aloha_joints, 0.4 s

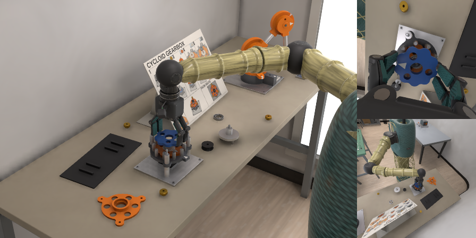R joints 85 37 96 102 86 93 -27, 748 -95 971, 1 0 -100, 100 2 1, 93. Torso joints 663. Base. Camera -121 1034 1888, 51 -69 -51, -80 -60 1
[1.485, 0.654, 1.667, 1.778, 1.505, 1.625, -0.470, 0.83, 0.663, 0.000, 0.000, 0.000]

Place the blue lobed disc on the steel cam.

[1.479, 0.655, 1.658, 1.781, 1.502, 1.619, -0.490, 0.74, 0.663, 0.000, 0.000, 0.000]
